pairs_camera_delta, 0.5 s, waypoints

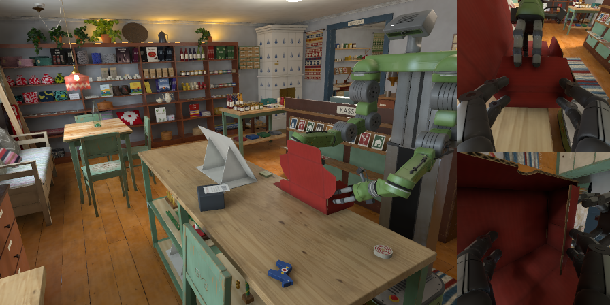R 410 168 1283, 32 89 -34, 31 -43 -84, 116, tips 18 -66 147, 18 66 147, -18 66 147, -18 -66 147. L 472 171 1187, -39 24 89, 89 -17 43, 81, tips 18 49 147, 18 -48 146, -18 -49 147, -18 49 147. Base. Camera 607, -5 -96 -29

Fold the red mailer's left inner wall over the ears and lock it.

R: position x=+1 y=+8 z=+19 rotation rx=+16.3 ry=-3.7 rz=+7.0 grip=+7 thumb thumb_x=+0 thumb_y=-7 thumb_z=-1 index index_x=+0 index_y=-2 index_z=+1 middle middle_x=+0 middle_y=-2 middle_z=+1 ring ring_x=+0 ring_y=-5 ring_z=-2 | L: position x=-2 y=+1 z=+1 rotation rx=+0.1 ry=+0.1 rz=+0.0 thumb thumb_x=+0 thumb_y=-1 thumb_z=+0 index index_x=+0 index_y=+0 index_z=+0 middle middle_x=+0 middle_y=+0 middle_z=+0 ring ring_x=+0 ring_y=-1 ring_z=+0 | base forward=+0 left=+0 turn_left=+0.0
